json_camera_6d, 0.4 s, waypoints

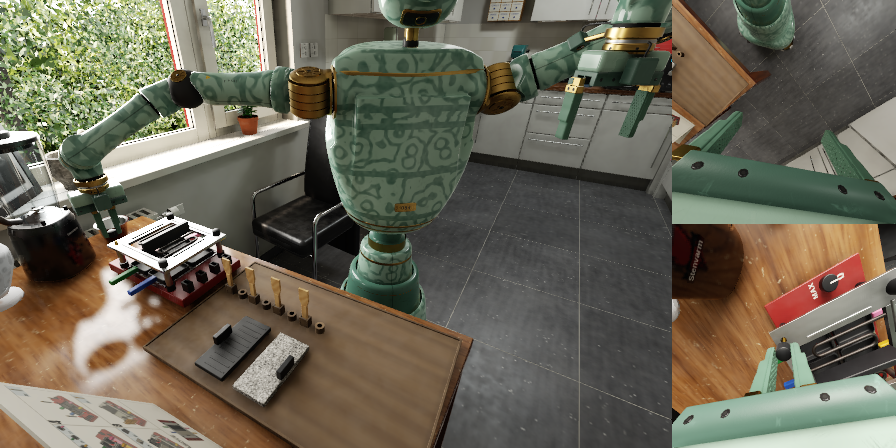R -597 18 882, 1 87 49, 70 -36 62, 20. L 444 -160 567, 0 87 49, 99 -5 10, 110. Base. Camera 595, 0 -87 -49
{"right": {"position": [-0.597, 0.018, 0.882], "rotation": [-0.712, -0.337, 0.616, 0.702, -0.355, 0.617], "gripper": 0.020}, "left": {"position": [0.444, -0.160, 0.567], "rotation": [-0.110, -0.486, 0.867, 0.994, -0.054, 0.096], "gripper": 0.110}, "base": [0.000, 0.000, 0.000]}

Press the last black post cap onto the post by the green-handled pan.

{"right": {"position": [-0.597, 0.026, 0.887], "rotation": [-0.719, -0.343, 0.605, 0.695, -0.354, 0.625], "gripper": 0.000}, "left": {"position": [0.445, -0.160, 0.567], "rotation": [-0.110, -0.488, 0.866, 0.994, -0.057, 0.094], "gripper": 0.110}, "base": [0.000, 0.000, 0.000]}
